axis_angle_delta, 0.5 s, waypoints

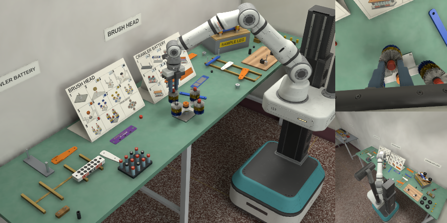R 471 -467 128, 0 0 -100, -96 26 0, 24. Base. Camera 1864 625 1239, -63 -51 -58, -63 78 0

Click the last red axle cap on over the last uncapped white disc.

position: 0.3 0.0 3.9; rotation: -0.50 -0.43 0.75 0.7; gripper: 3.2
base: 0.0 0.0 0.0
